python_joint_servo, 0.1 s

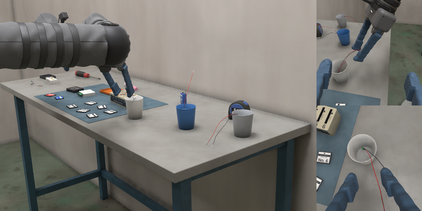R joints 84 -3 -87 83 -144 88 26, 555 208 969, 38 28 -88, 59 -81 0, 40. L joints 1 57 21 111 -95 96 -88, 457 341 1065, 35 -81 -46, -94 -32 -15, 124. Camera 141 -1103 1296, 37 89 -27, 92 -39 -4
right.servo_j([1.466, -0.055, -1.524, 1.440, -2.516, 1.541, 0.454])
right.gripper.move(0.040)
left.servo_j([0.015, 1.001, 0.375, 1.937, -1.664, 1.679, -1.530])
left.gripper.move(0.124)

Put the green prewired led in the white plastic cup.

right.servo_j([1.482, -0.037, -1.519, 1.485, -2.526, 1.551, 0.476])
right.gripper.move(0.052)
